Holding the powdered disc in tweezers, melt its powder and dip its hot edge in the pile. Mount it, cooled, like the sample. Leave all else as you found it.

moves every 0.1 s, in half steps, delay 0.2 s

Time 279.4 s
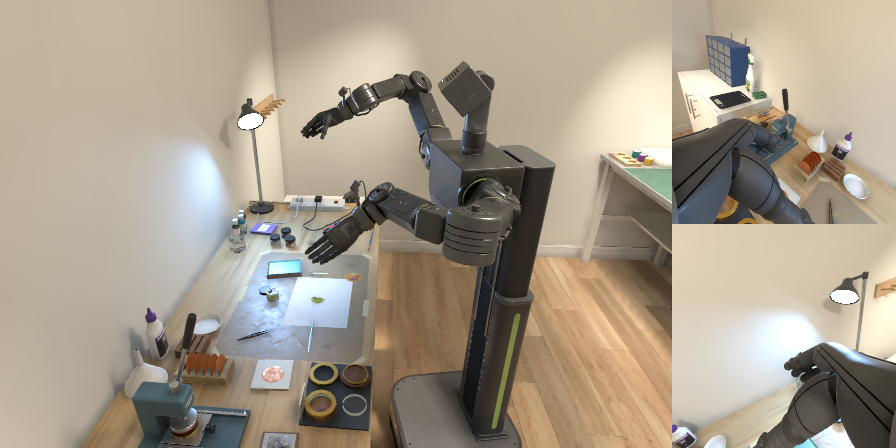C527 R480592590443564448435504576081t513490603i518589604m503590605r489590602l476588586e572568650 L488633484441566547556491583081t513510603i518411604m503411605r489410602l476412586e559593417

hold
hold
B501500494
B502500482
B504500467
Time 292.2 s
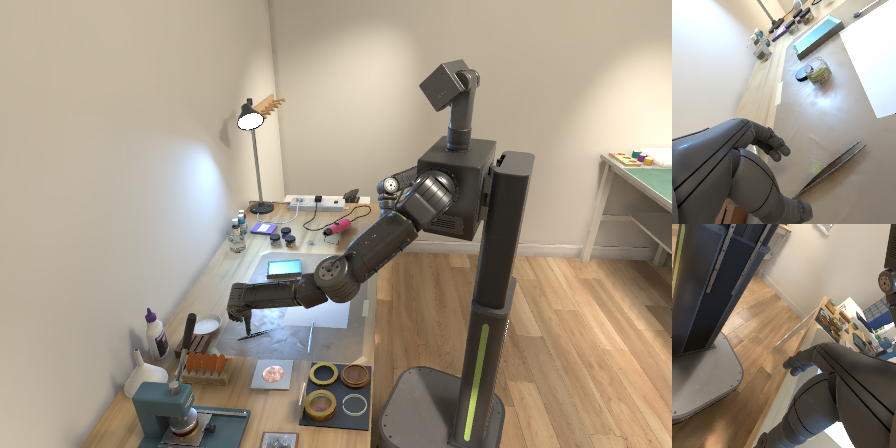C527 R549702611500600500493500400081t513489603i520589604m505590605r492533556l482533550e614644662 L425722510500600500540500408042t513488605i520435606m505432605r491466555l482467550e498651470

L503522500t500497500i500506500m500505500
L503518500t500497500m500504500
L503516500t500497499i500504499m500502499
L503514500t501488497i500507498m500507498r500499498l501500498
L502514501t500498500i500501500m500501500r501500500l501500500
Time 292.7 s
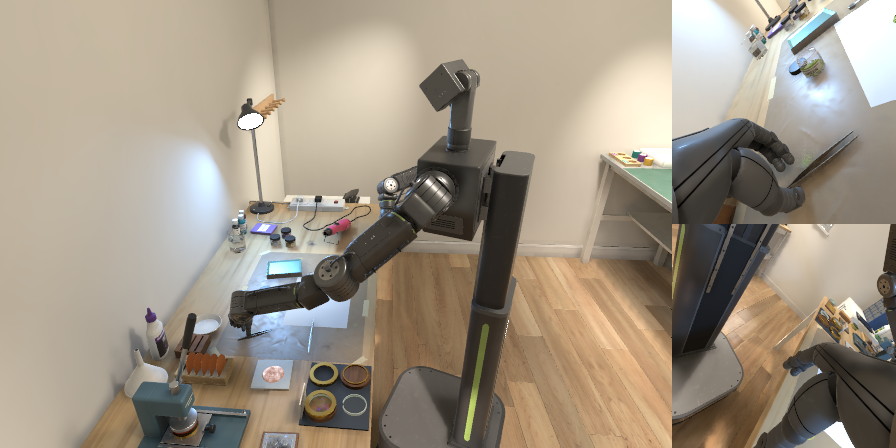C527 R549702611500600500493500400081t513489603i520589604m505590605r492533556l482533550e614644662 L425727510500600500540500408024t513479605i520444606m505442605r491466555l482467550e498654474

L502512501t500493498i500503499m500503499r500500499l500500499
L502510501t499505501i500496501m500498501r500500501l500500501
L503506500
L503506500m500498501
hold
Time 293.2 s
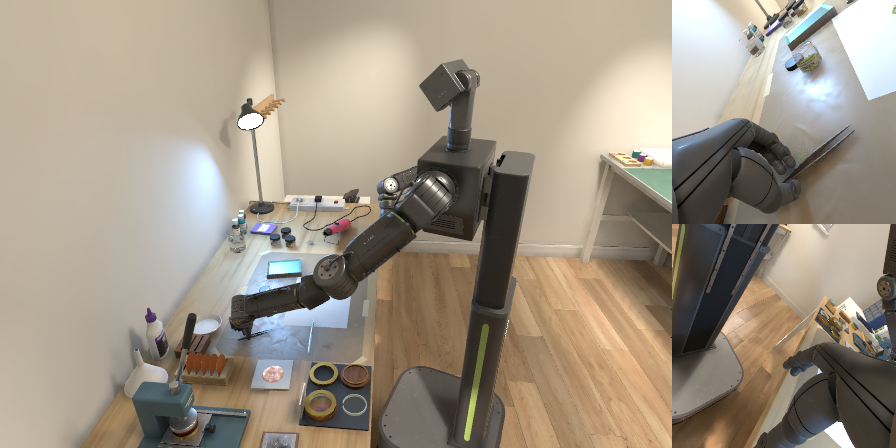C527 R549702611500600500493500400081t513489603i520589604m505590605r492533556l482533550e614644662 L425730510500600500540500408015t513474603i520446605m505445605r492466555l482467550e497655477

hold
hold
Lm500499500
Lt501501501
Li501499500
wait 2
L504500498t500495500i500504500m500505500
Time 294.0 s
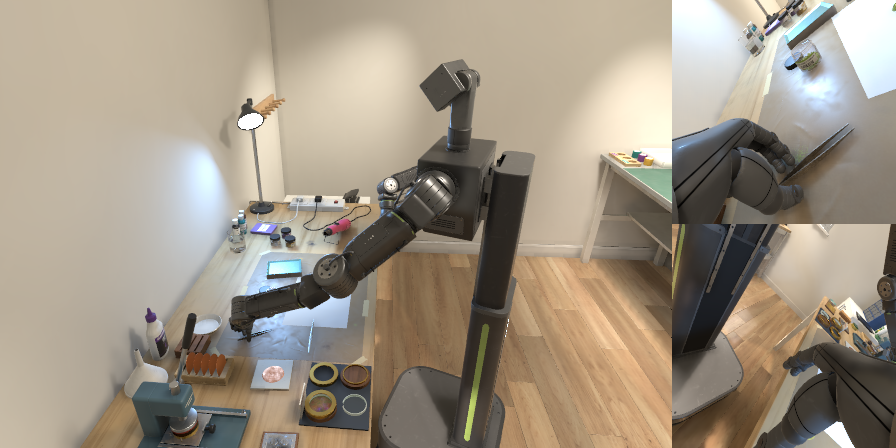C527 R549702611500600500493500400081t513489603i520589604m505590605r492533556l482533550e614644662 L425731510500600500540500408021t512477605i520444605m505443605r492466555l482467550e497655478

L504498498
Lt500494500i499505500m500505500
L503498500t500494500i500505500m500505500
Lt500495500i500505500m500505500
Lt500495500i500505500m500505500
Lt500494500i500505500m500505500
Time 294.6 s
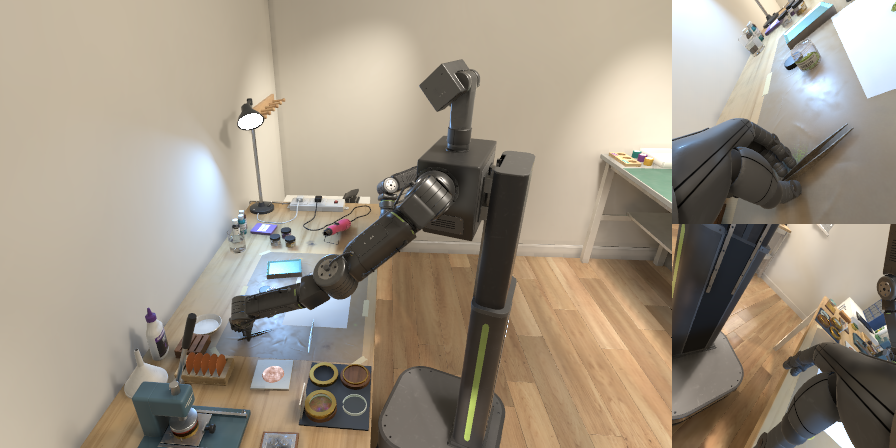C527 R549702611500600500493500400081t513489603i520589604m505590605r492533556l482533550e614644662 L425730510500600500540500408006t512470605i520451605m505451605r492466555l482467550e497655477

Lt500499500i500506500m500505500
Lt501495498i499502499m500501499
Lt501490496i498503498m500503497r500500498l500500498
Lt502484493i498504497m499504496l501500498
Lt502485494i499506497m499506497r500500497
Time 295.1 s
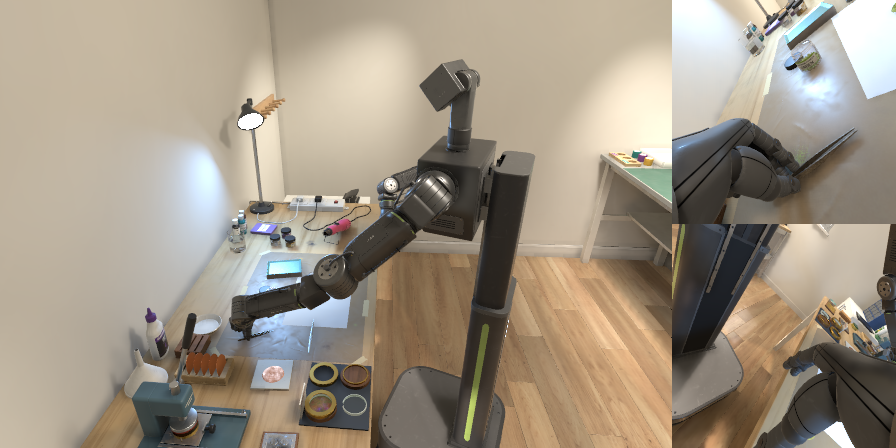C527 R549702611500600500493500400081t513489603i520589604m505590605r492533556l482533550e614644662 L425730510500600500540500408002t512469605i520454606m505454606r492466555l482467550e497655477

Lt502487495l501499498
R503498500t500503501i500495501m500497500 L503496500t501489496i499508497r500500498l501500498
R501492498t500508501i500489501m500492500 L502488501495494496500r500500498l500500498
R501484498t500512501i500486501m500488500 L503480502491486493500t501488496r500500498l500500498
R500474497t500511500i500488500m500488500 L508472503486476486500
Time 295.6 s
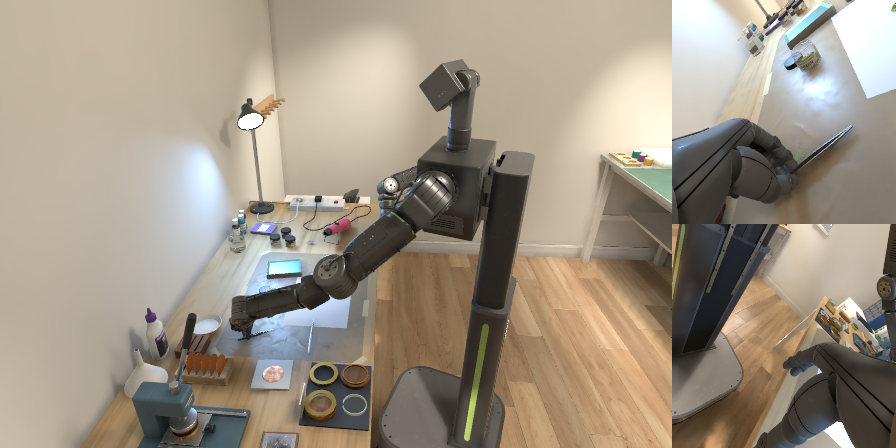C527 R549702611500600500493500400081t513491604i520586605m505588605r492533556l482533550e614644662 L425730510500600500540500408000t512466604i520453605m505454605r492466552l483467547e498654477

R495470496t500510500i500496500m500490500 L512470504484470482500i498506498r500500498l500500498
R489470491t500505500i500497500m500495500 L517468508482466478500
R483476489t500505500i500498500 L521470512482466478500
R476486486t500513500i500493500m500495500r500501498l501500499 L529472515483466476500r500499498l500499499
R473494486t500503500i500499500m500498500r500501500l501500500 L536476516484466475500
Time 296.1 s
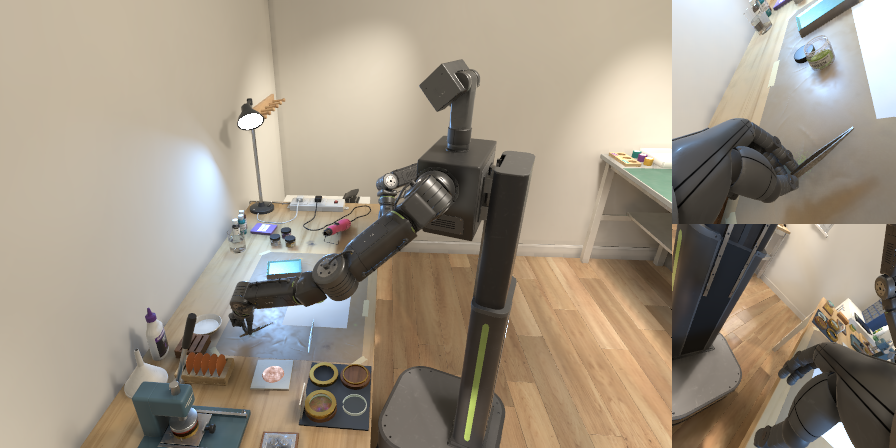C527 R547696609500600500493500400054t513506605i520572606m505573605r492533556l482533550e612643663 L428724511516598488558481421000t512466604i520453605m505454605r492466549l482467544e497650471

R472502483t500498500i500501500 L541480519485466473500
R474508482m500501500r500500501 L545482517487466474500
R474512482 L548484520488466473500
R472514483 L552486521489466471500
R474514485 L557490525492466471500
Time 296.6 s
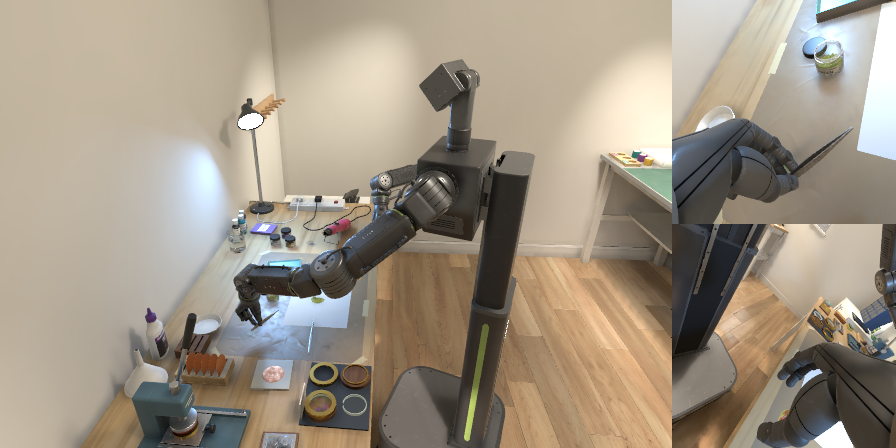C527 R541696606500600500493500400051t513508605i520571606m505571605r492534556l482533550e605647661 L436720514536592484570462439000t512466604i520453605m505454605r492465548l482466544e496647469

R476516486 L561492525492466471500
R477516484 L566494526495466471500
R477518484 L567494525496466469500
R477518484 L569496526498466470500e505504494
R477518484 L571498526498466470500e502496491
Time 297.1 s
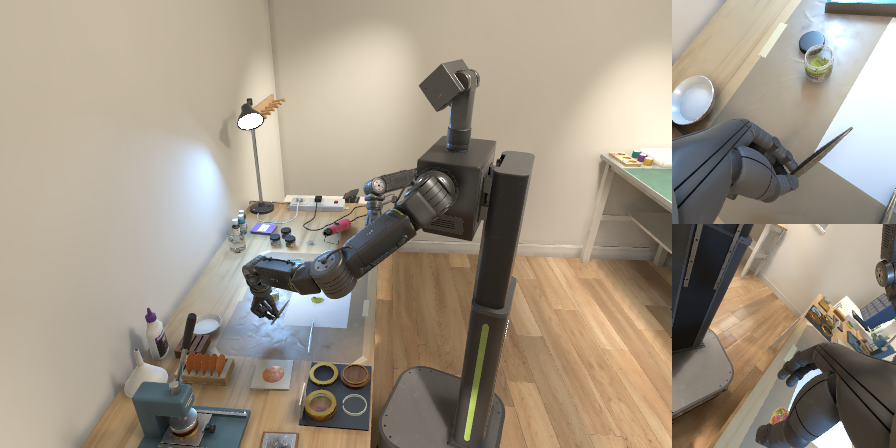C527 R534700603500600500493500400052t513507605i520571606m505571605r492534556l482533550e599652658 L452718520560579493572442463000t512466604i520453605m505454605r492465548l482466544e497647468

R476518486 L576500527501466470500e503492487
R476518486 L577500528503466470500e506496487
R476518486 L577500528505466471500
R478518485 L577500528505466471500
R477518484 L579502529508466471500
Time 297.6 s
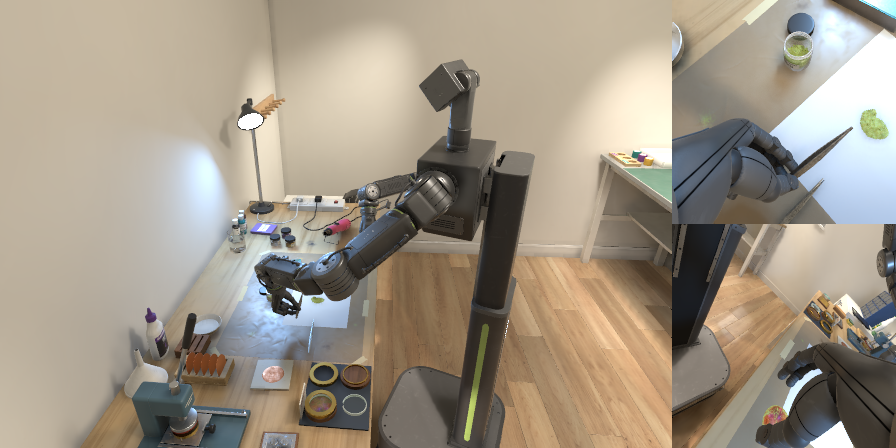C527 R529704600500600500493500400052t513507605i520571606m505571605r492534556l482533550e593655654 L467717526575565509566427480000t512466604i520453605m505454605r492465548l482466544e498646464

R477518484 L580502527508466471500
R476520486 L580502527509466472500
R477518484 L580502527512466471500
R478518485 L580502527514466473500
R477518487 L579500526515466474500
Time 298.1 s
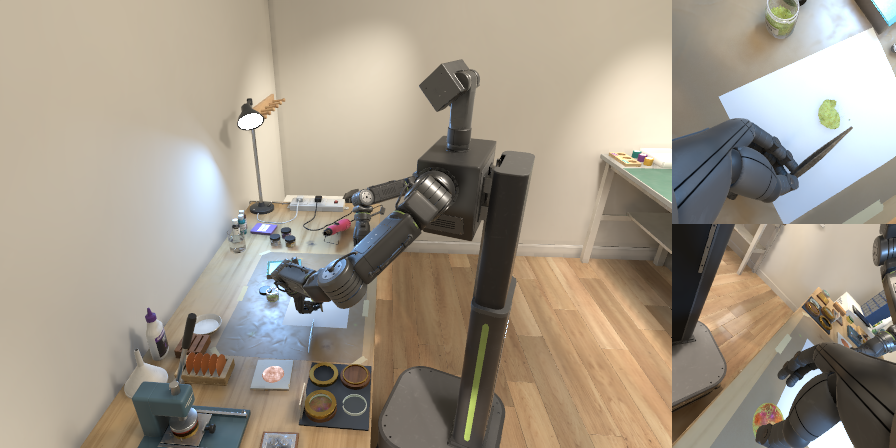C527 R523709596500600500493500400052t513507605i520571606m505571605r492534556l482533550e587659651 L485717533582546533552415491000t512466604i520453605m505454605r492465548l482466544e503649459

R476518486 L577498525515466474500
R476516486 L575498524517468475500
R475514483 L573498524519468476500
R474514485 L570498524519468479500
R477512487 L559496519516470482500
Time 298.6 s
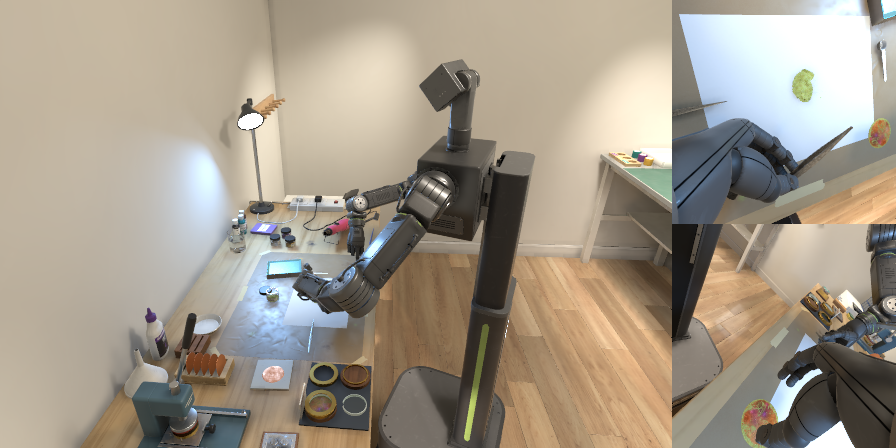C527 R516713593500600500493500400052t513507605i520571606m505571605r492534556l482533550e582661646 L503717541576522561534406492000t512466604i520453605m505454605r492465548l482466544e510650452

R483508489 L546496513514476486500
L528496509
hold
hold
L503500500500500500500
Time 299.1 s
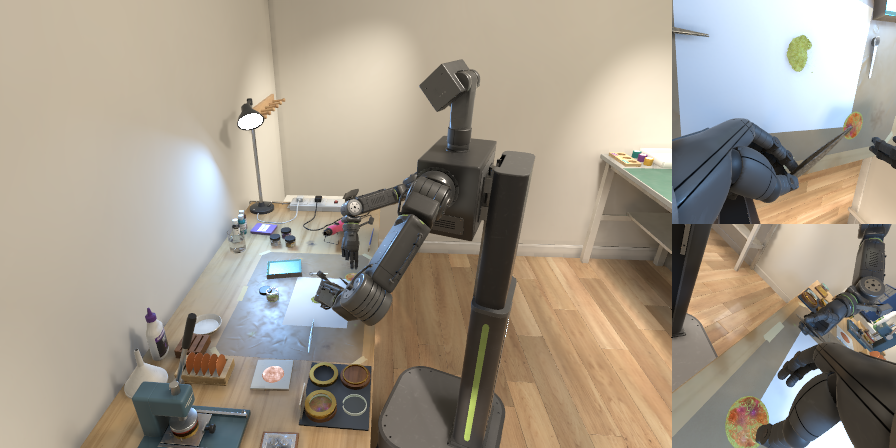C527 R513715591500600500493500400052t513507605i520571606m505571605r492534556l482533550e578662644 L512716544567509574526404488000t512466604i520453605m505454605r492465548l482466544e515651449

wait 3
R503498500
Lt501488496i498508497r500499499l500499499
hold
hold
R502510501 Lt500491497i499505498m500504498r499499500
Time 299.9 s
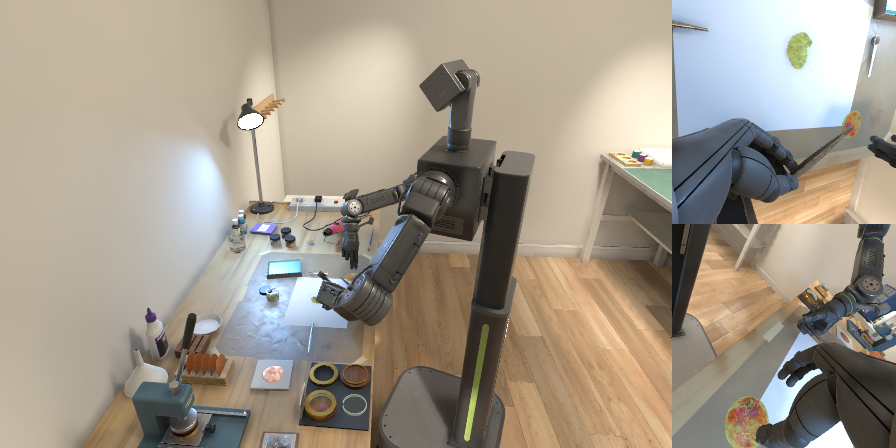C527 R513715591500600500493500400052t513507605i520571606m505571605r492534556l482533550e578662644 L512716544567509574526404488000t512466604i520454605m505454605r492465547l482465543e515651449

R500522503 Lt500494498i500504499m500503499
R498538503 Lt500496498i500503499m501502499r500500501l500500501
R495544503 Lt500497499r500500502l501501502
R496542502 Lt501497499i500502499m500501499r500501502
R499534502 Lr500501503l501501502
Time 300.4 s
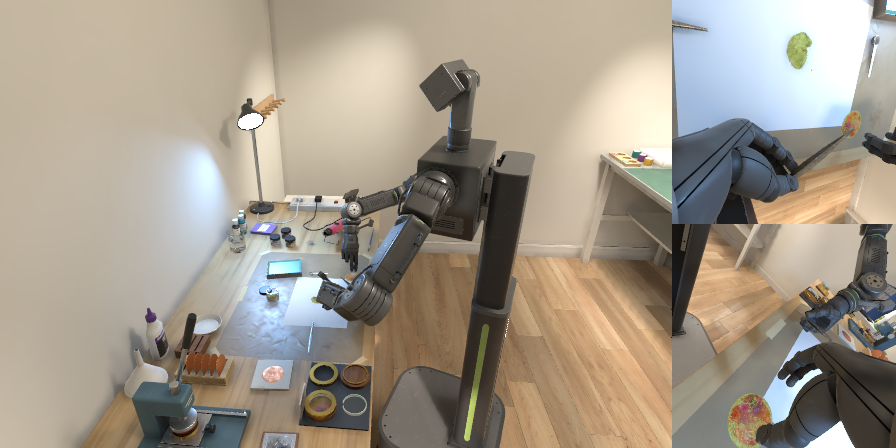C527 R512720591500600500493500400052t513507605i520571606m505571605r492534556l482533550e578664642 L512716544567509574526404488001t511467605i520454605m505454605r491464547l481465543e515651449

R500520503 Lt501497499i500501500l500501502
R502508501 Lm500501500r500501503l500501502
Ll500500502
hold
Li499501499r500500501
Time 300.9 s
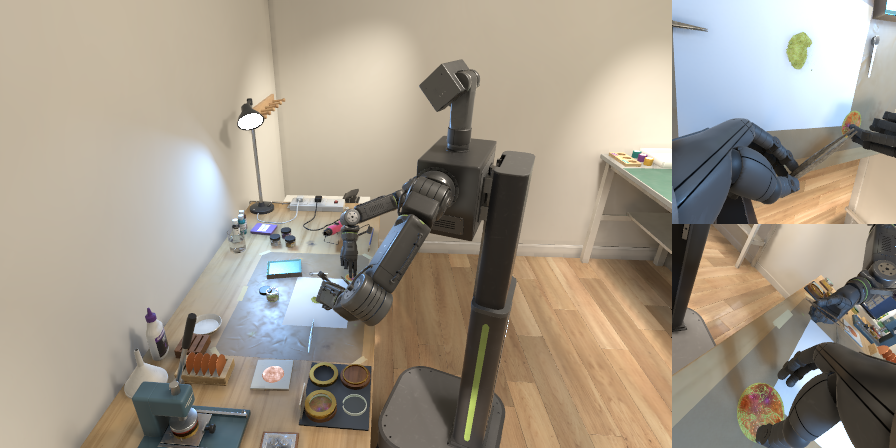C527 R512726592500600500493500400052t513507605i520571606m505571605r492534556l482533550e578665640 L512716544567509574526404488003t512468605i520453606m505453605r492466552l482467547e515651449

Lr500500501l501500501
hold
R502500501 Lt501498500
R502508501
R502516501
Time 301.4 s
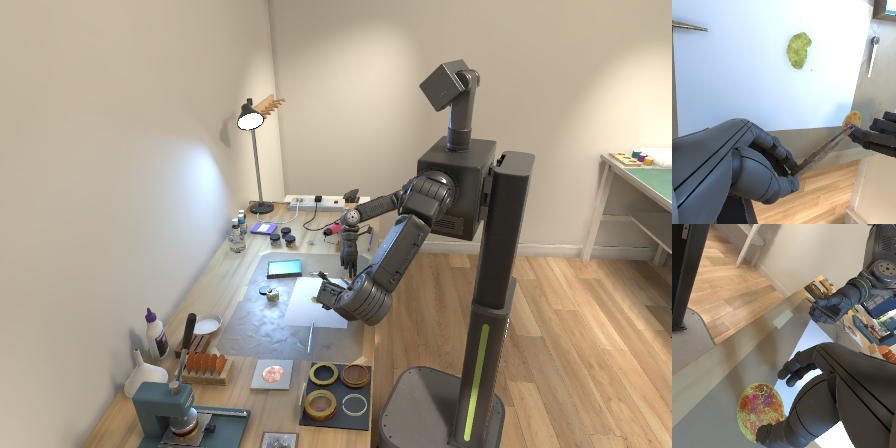C527 R512726591500600500493500400052t513507605i520571606m505571605r492534556l482533550e578665640 L512716544567509574526404488003t512468605i520452605m505453605r492466553l482467548e515651449

R503520500 Lt500497499r500500501
R503520500
R502518501
R502514501
hold
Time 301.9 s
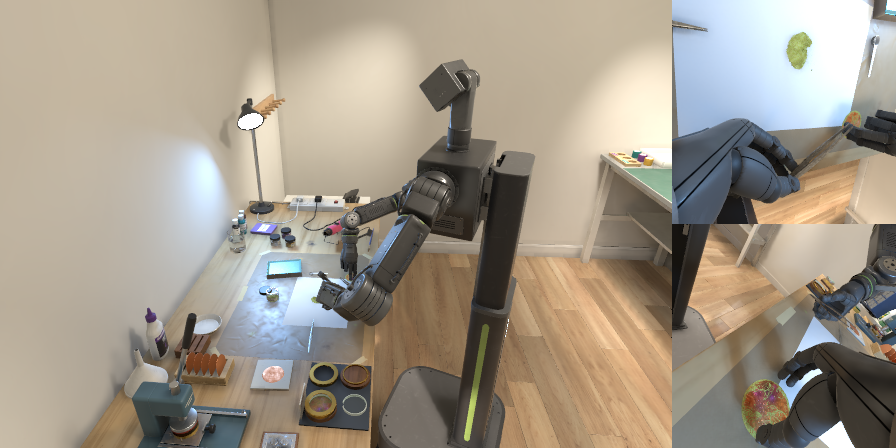C527 R512729592500600500493500400052t513507605i520571606m505571605r492534556l482533550e577666638 L512716544567509574526404488003t512468605i520452605m505453605r492466554l482467548e515651449

hold
R503502500
Rm500501500
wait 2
Rt500506500i500495500m500495500
Rt500512500i500490500m500489500
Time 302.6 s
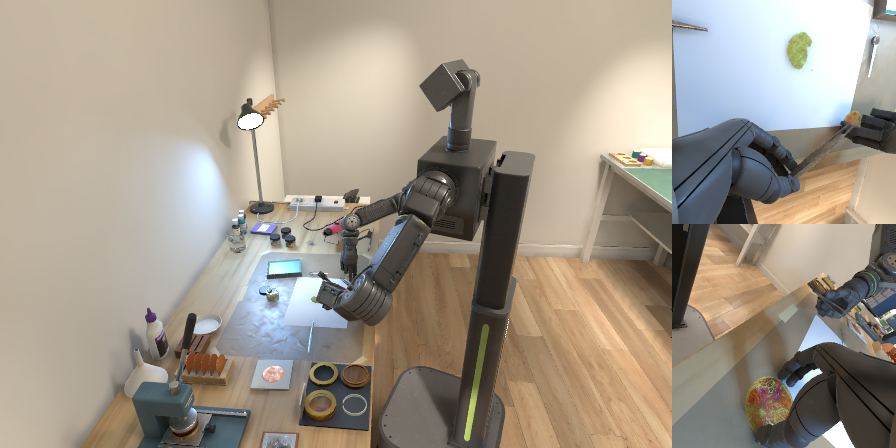C527 R511731592500600500493500400052t513507605i520571606m505571605r492534556l482533550e577667638 L512716544567509574526404488003t512468605i520452605m505453605r492466554l482467548e515651449

Ri500489500m500489500
Rt500505500i500499500m500498500r500500499
Rt501511499i500498499m500496499r500500498l500500498
Rt501514498i499497499m500495498r500500497
hold
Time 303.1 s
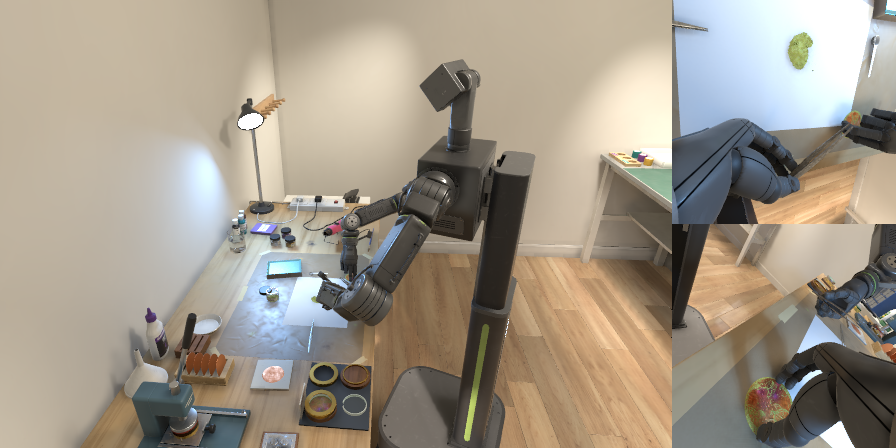C527 R511730592500600500493500400046t513509605i520566605m505568605r492534554l482533549e577667638 L512716544567509574526404488003t512468605i520452605m505453605r492466554l482467548e515651449

Rr500500498l501500498
Rm500493499r500500498
hold
Rr500500498l500500498
hold
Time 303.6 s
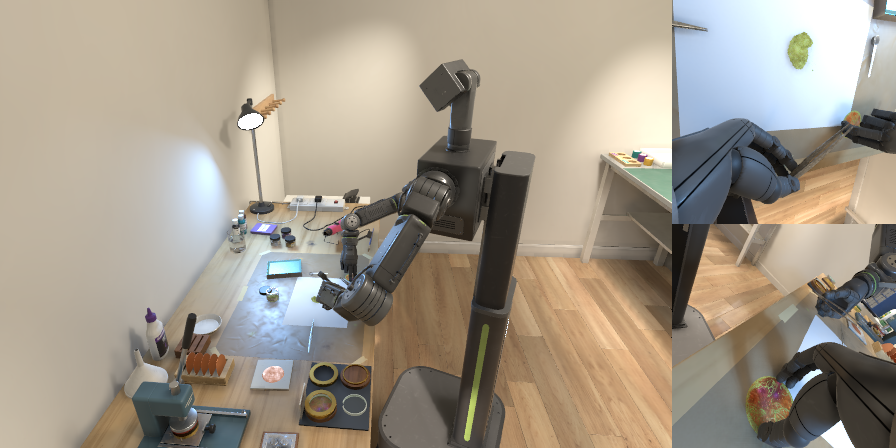C527 R511731592500600500493500400046t512510605i520566605m505569605r492534552l483533547e577667638 L512716544567509574526404488003t512468605i520452605m505453605r492466554l482467548e515651449

hold
Rr500500498l500501498
hold
R502500501
R500484500499508502500r500501499l500501499
R497464500498516506500e515490522
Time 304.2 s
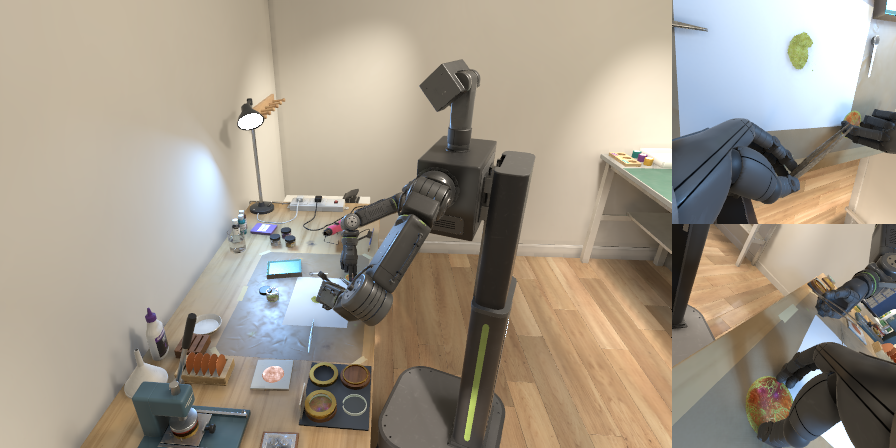C527 R511730592500600500493500400046t512510605i520566605m505569605r492534549l482534544e577667638 L512716544567509574526404488003t512468605i520452605m505453605r492466554l482467548e515651449

R487442500499524512500
R476432499499530514500 L500498503
R461432495498536516500r499501499 L494494513
R449436493498536516500 L485492526502498501500
R439442493498536516500 L478488538503498500500
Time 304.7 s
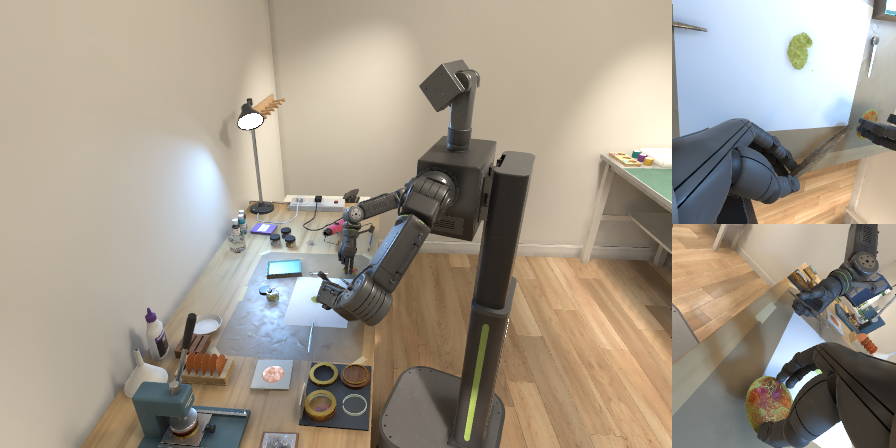C527 R506718591491600500472497404046t513510605i520567605m505569605r492535548l482534543e581664643 L511716545567509574526404488003t512468605i520452605m505453605r492466554l482467548e515652449

R432446492500536516500 L471486546503498500500
R428450492500536516500 L469482549503498500500
R428450492503534515500 L468482551503496500500
R429450490503534515500 L468482551
R432450490503534515500 L469484552
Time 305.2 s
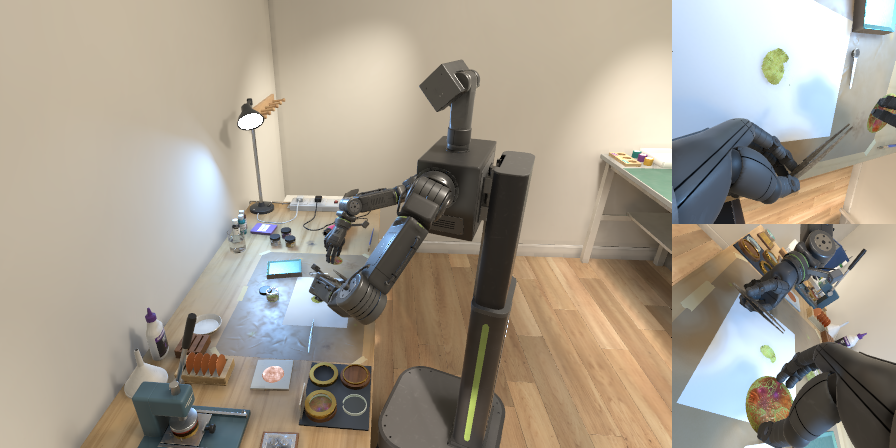C527 R491707590481598504450494414046t513510605i520567605m505569605r491535547l482535543e576664641 L505713555566507575526404486003t512468605i520452605m505453605r492466554l482467548e512656456

R442456493504530514500 L469484552502498501500
R458464495504524511500 L470484548504498501500
R477478497502514507500 L478486538
R491488498 L485490526502498501500
hold
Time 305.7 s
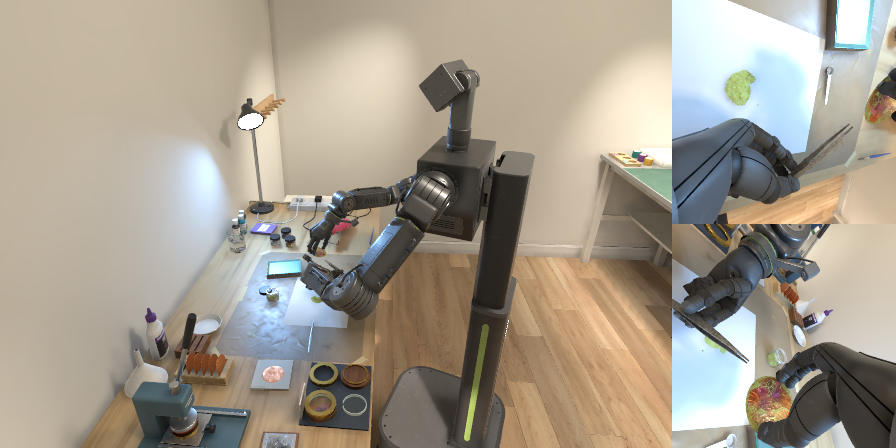C527 R479698589474596511433491426046t513510605i520567605m505569605r491535547l482535543e570664636 L498709566565506576526405484003t512468605i520452605m505453605r492466554l482467548e508659464

hold
R503498500502500501500 L502498501
hold
hold
hold
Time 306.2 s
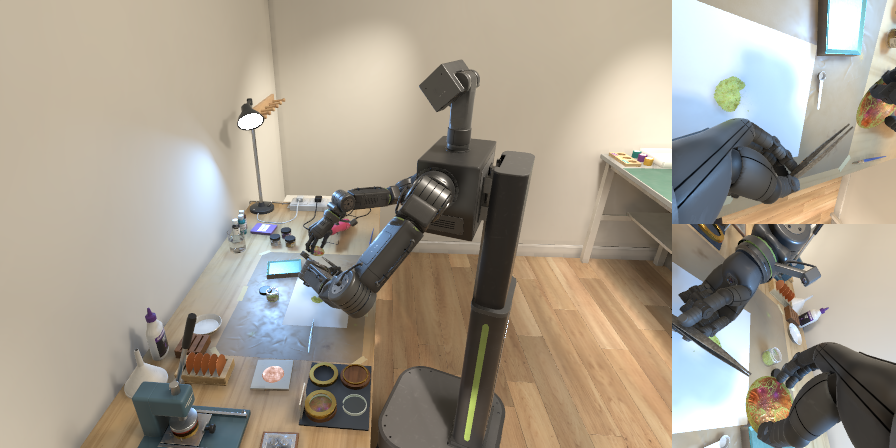C527 R478698589474596512433491426046t513510605i520567605m505569605r491535547l482535543e569664636 L497709567565506576527405485003t512468605i520452605m505453605r492466554l482467548e508660466

L503498502500504497500
L502498504500508497500
L502498504498510496500
R502500501 L500498503497510498500
L500498503498508499500
L502498501
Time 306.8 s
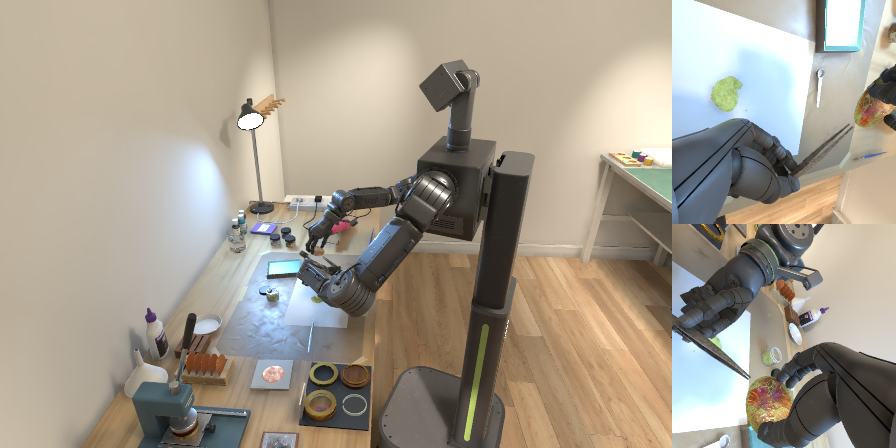C527 R478698588474596512433491426046t513510605i520567605m505569605r491535547l482535543e569664636 L497709568568505573524404484003t512468605i520452605m505453605r492466554l482467548e506660468

L502498501500502500500
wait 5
L503500500
hold
hold
L503500500
hold
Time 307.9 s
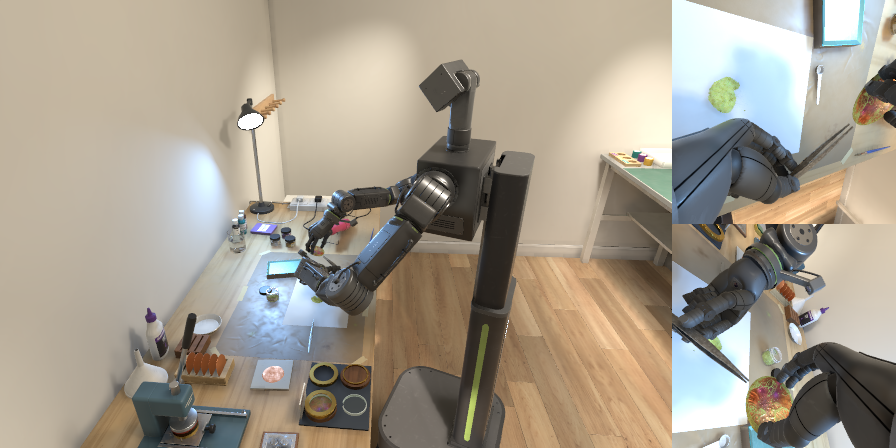C527 R478698589474596512433491426046t513510605i520567605m505569605r491535547l482535543e569664636 L497709568570505571523404484003t512468605i520452605m505453605r492466554l482467548e506660469

hold
L502500501
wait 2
L502498501
L500498503
L498498506
L496496505
L496496505
L496496505
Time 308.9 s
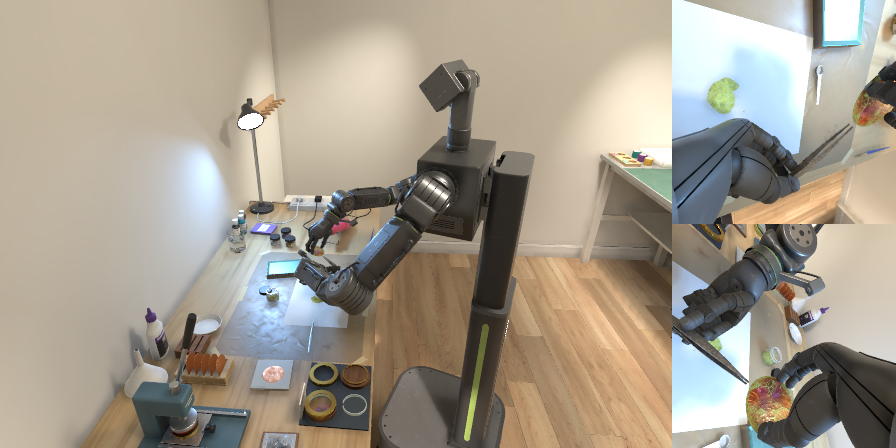C527 R478698589474596512433491426046t513510605i520567605m505569605r491535547l482535543e569664636 L496709568570505571523404484003t512468605i520452605m505453605r492466554l482467548e506660470

L497496508
L495496509
L494494508
L494494508
L494496508
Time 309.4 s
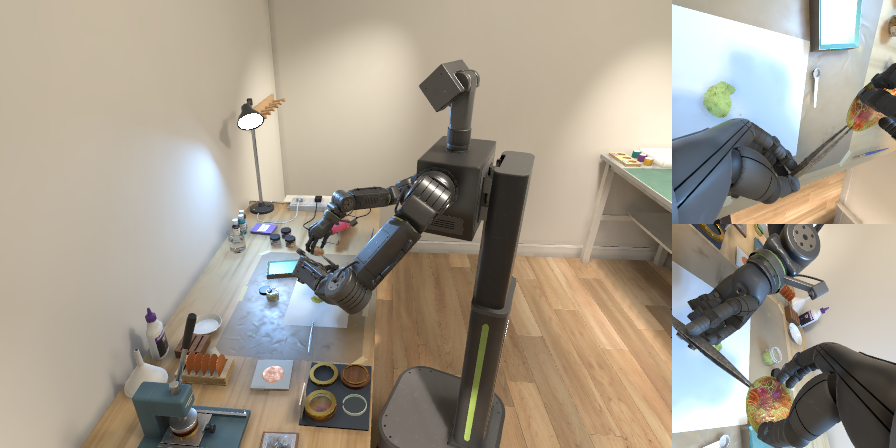C527 R478698589474596512433491426046t513510605i520567605m505569605r491535547l482535543e569664636 L495708570570505571523404484003t512468605i520452605m505453605r492466554l482467548e505661471

L496498505
hold
hold
hold
Lt500494498i500503499m500503498
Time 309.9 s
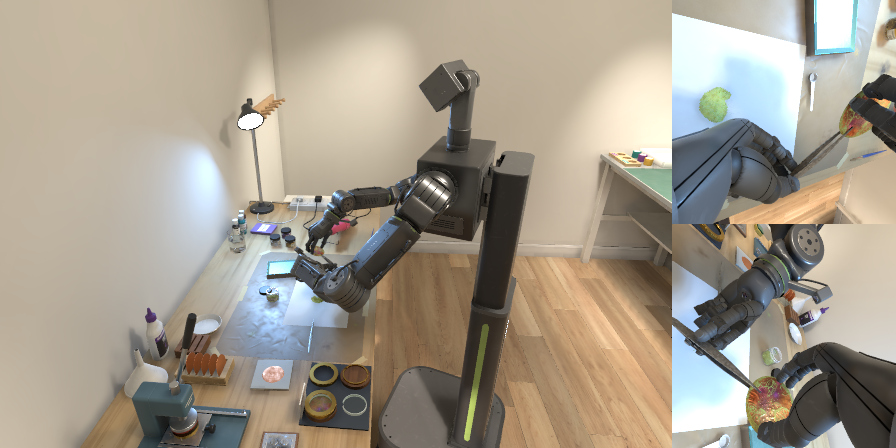C527 R478698589474596512433491426046t513510605i520567605m505569605r491535547l482535543e569664636 L494708571570505571523404484003t512468605i520452605m505453605r492466554l482467548e505661472

Lt501489496i499505498m500505497r500500498l500500499
Lt501486495i499507498m499507497l500500498
Lr500500498
Lr500500498l500500498
Lr500500498
Lr500500498l500499498
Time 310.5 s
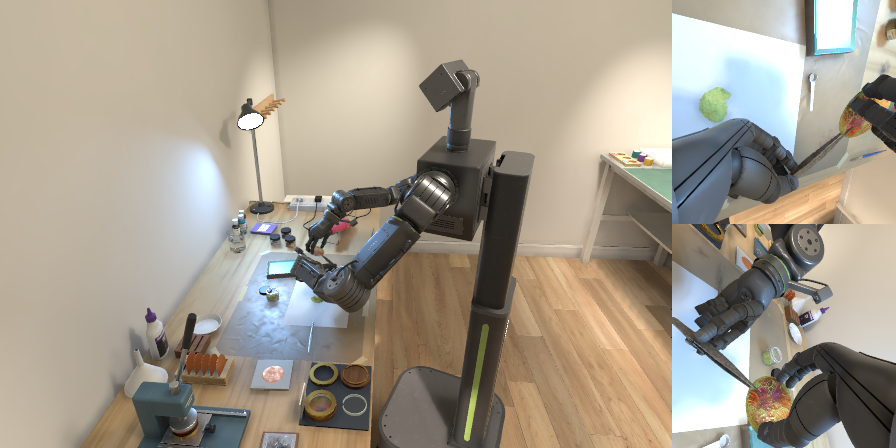C527 R478698589474596512433491426046t513510605i520567605m505569605r491535547l482535543e569664636 L494708571570505571523404484000t512467604i520453605m505454605r492466552l482467546e505661472

hold
Lr500500498l500499498
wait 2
Rt501511499i500497500m500494499r500501500 Lr500499499l500499499
Rt500503500i500503500m500501500r500500501l501499502
Rt500493500i500510500m500507500r500499505l501499505
Rt500490500i500512500m500509500l500499504
Rt500489500i500509500m500508500 Lr500499499
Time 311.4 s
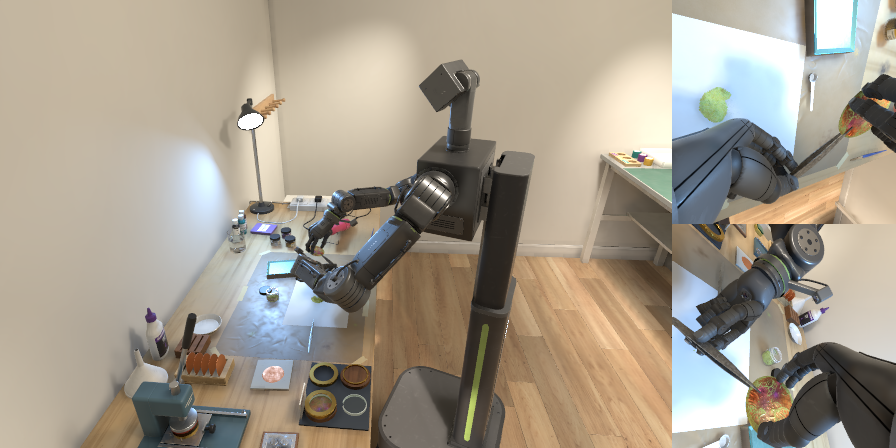C527 R478698589474596512433491426046t513511605i520568605m505570605r491535548l482534544e569664636 L494708571570505571523404484000t512467604i520453605m505454605r492465548l482465543e505661472

Rt500494500r500500502l500500501
Rl500500501
Rr500500502l500500501
Rl500500501
Rr500500502l500500501
hold
Rl501500501
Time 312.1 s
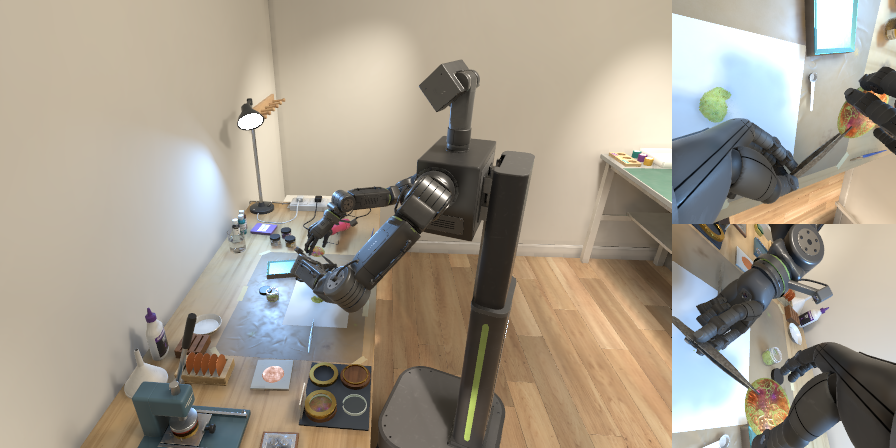C527 R478698589474596512433491426067t513499605i520579606m505579605r491534555l482533549e569664636 L494708571570505571523404484000t512467604i520453605m505454605r492464547l482464543e505661472

R504488501r500499501
R506470502
R506446505
R506424505
R506420505
R506428505
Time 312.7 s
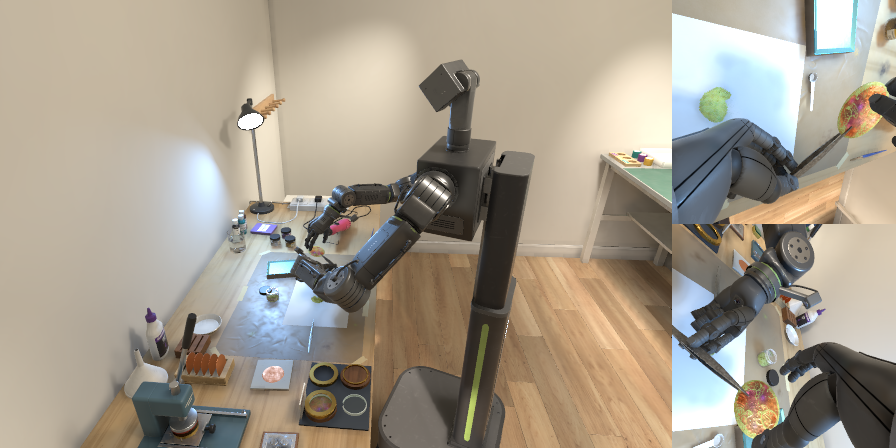C527 R479690589473596512433491426067t513499605i520579606m505579605r492533556l482533550e569661638 L494708571570505571523404484000t512467604i520453605m505454605r492464547l482464543e505661472

R506450505
hold
R503490500
hold
Lt501488496i498507497
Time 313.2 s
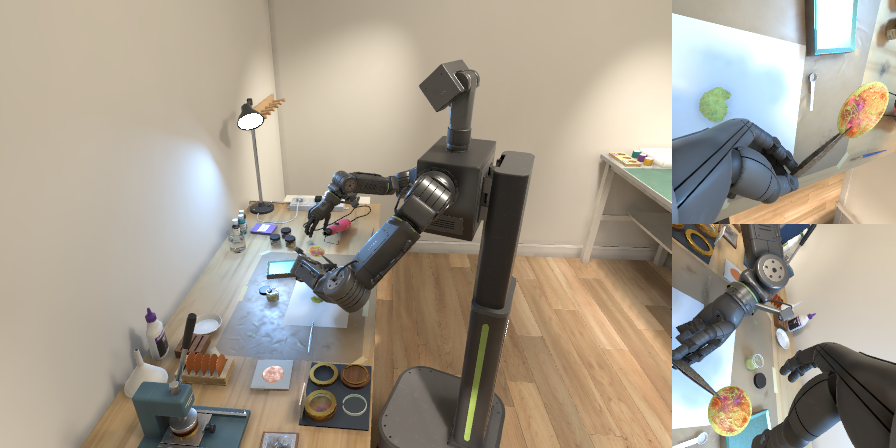C527 R479680590474596512433491426067t513499605i520579606m505579605r492533556l482533550e567658640 L494708571570505571523404484000t512467604i520453605m505454605r492464547l482464543e505661472

hold
Rt504503500i500503499
Rt527518499i501511497m500508500r500500505l500500501
Rt545540489i502527488m500523498r499506526l500499511
Rt543560473i502533482m499541487r495540544l494517533
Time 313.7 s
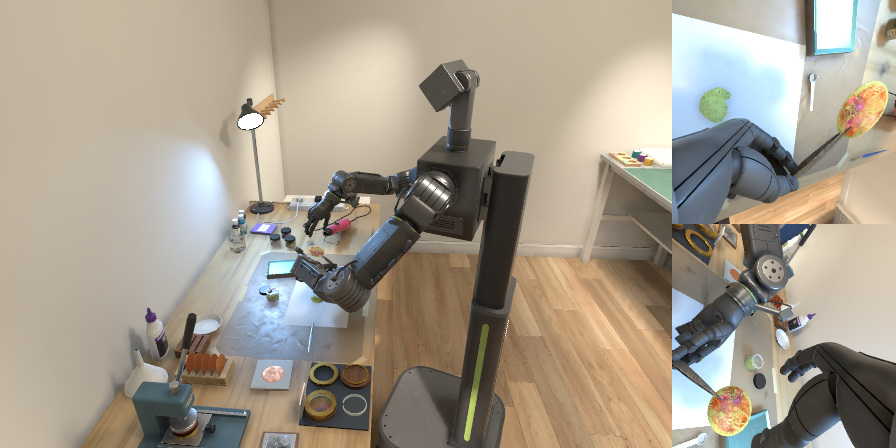C527 R479680590474596512433491426065t520504605i520582605m505580606r492533557l482533550e567658640 L494708571570505571523404484000t512467604i519454605m505455605r492464547l482464543e505661472

Rt515567461i502529480m498536485r494577528l485552532
Rt491554465m498523487r495578503l483568511
Rt488529480i500508493m499509492l487551492
Rt496507494i499500501m500502498l495521488
Rt498494506i494481516m500482511r500497502l499503497
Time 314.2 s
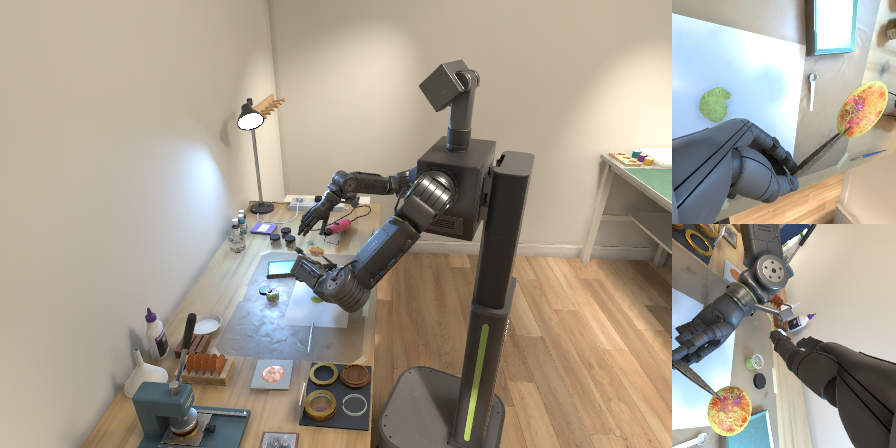C527 R479680590474596512433491426026t554584563i523620582m504625590r485614590l466595580e567658640 L494708571570505571523404484000t512467605i519454605m505455605r492464547l482464543e505661472

Rt493482512i491453526m500440512r502462514l501487508
Rt482472511i493432520m501420488r505427498l510451507
Rt473465502i497441507m501435464r506427467l516437483
Rt474469494i500465499m503469461r504456455l513451466
Rt484480494m502492479r501487469l509481468
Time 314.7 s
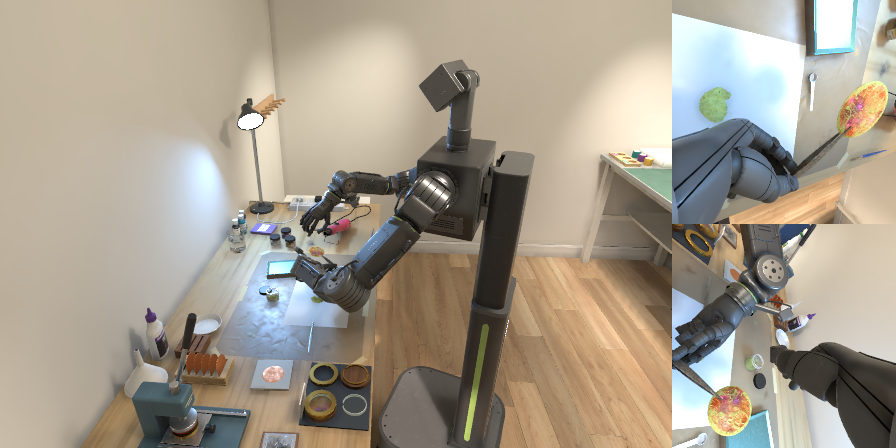C527 R479680590474596512433491426000t532553574i513549607m505540576r491538576l475540575e567658640 L494708571570505571523404484000t512467605i519454605m505455605r492464547l482464543e505661472

Rt492491497i501497499m500498492r500499489l503498485
Rt496498497i501497499r500500497l501500495
R506502512497502500500t498498499l500500498 L503496510497496498500
R510508536494504501500t499499499 L504494524493490492500
R516516564490508503500t499499499 L507490546490484487500
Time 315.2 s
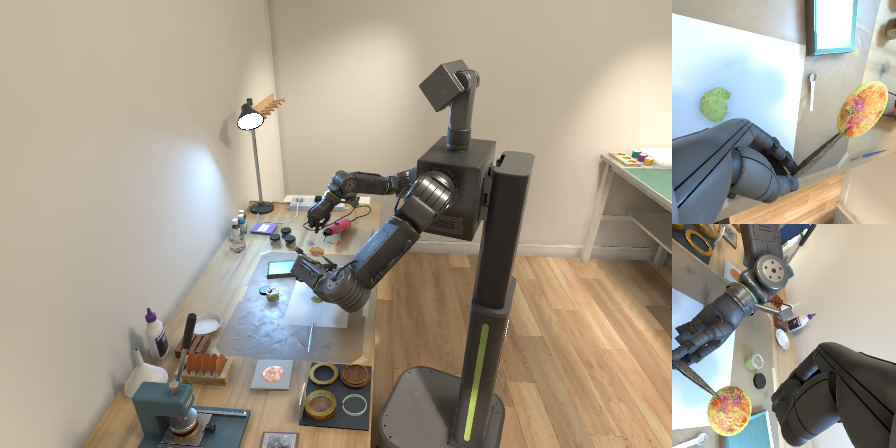C527 R480680591474596511433490427000t519537569i515540605m505537562r492534556l481532550e567658640 L494708572569505572522404486000t512467605i519454605m505455605r492464547l482464543e504661472

R522522589486510504500 L509486566488476480500
R525524604483510505500t499500499 L510482581486472476500
R526526612485510503500t499501499 L512480588488470473500
R526524612486510504500 L511478593489470471500
R525524611488512506500 L513478594492470471500
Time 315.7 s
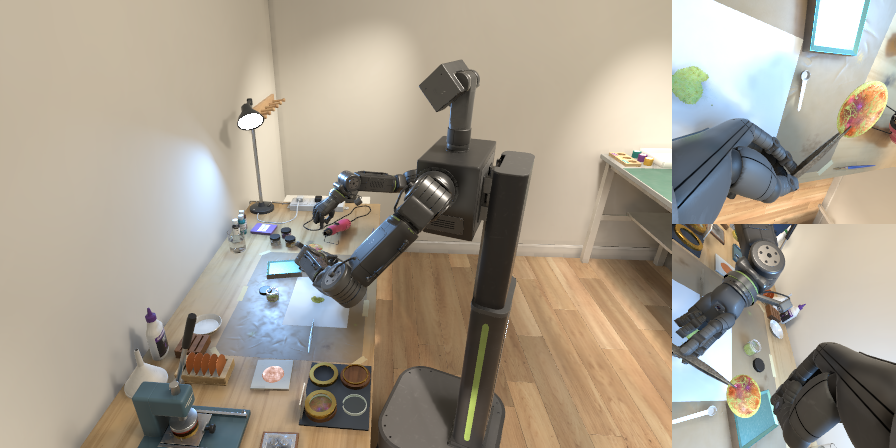C527 R484685609472596504429482433000t518536568i515539604m505537562r492534556l481532550e580658648 L495705586557503582509400497000t512467605i519454605m505455605r492464547l482464543e502662481

R526524609488512506500 L513476594495470471500
R526526609486512504500 L511478593499470469500e498510567
R526524609485510506500 L512480591502470468500
R525524611485510506500 L510482587503470470500
R525524611487512507500 L511484583507468472500
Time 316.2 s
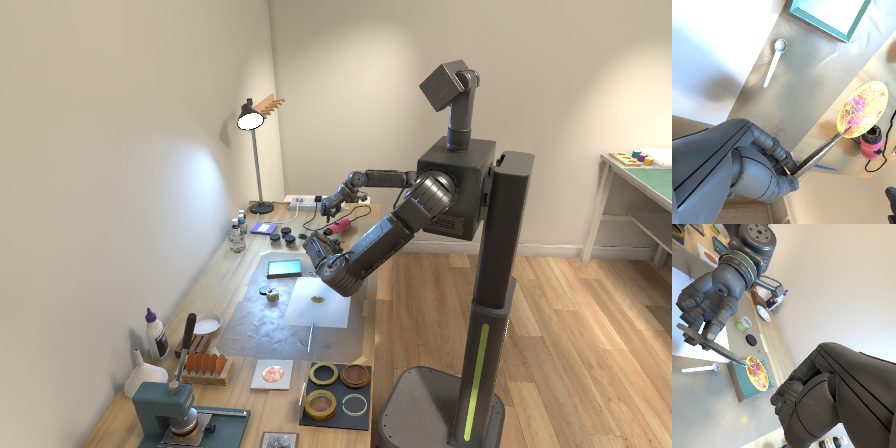C527 R489691634468595496424472441000t518537568i515539604m505537562r492534556l481532550e594657654 L497700608536494593485401500000t512467605i519454605m505455605r492464547l482464543e502665496

R524526608487512507500 L511486577509468472500
R526528607487512507500 L511490567512470471500
R526530607485514509500 L510496559514470473500
R525532604484516510500 L509502550517470475500
R525538601480518512500 L509506540520468478500
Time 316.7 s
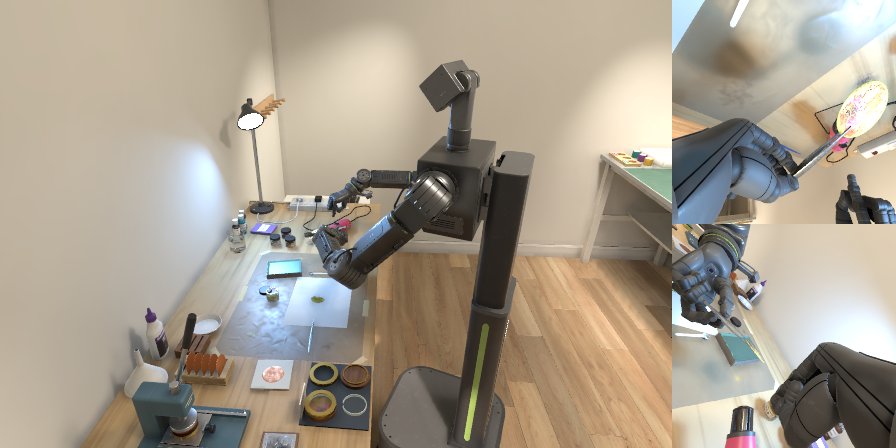C527 R495697659462592488421461452000t518537568i515539604m505537562r492534556l481532550e598658654 L498697625511482598465407487000t512467605i519454605m505455605r492464547l482464543e507670509

R521538583480518512500 L507510526520472480500t500488495i500506498
R515534555483516512500 L504514514518476484500
R507524526488512509500 L503512502513484490500
L501506498507490495500
hold
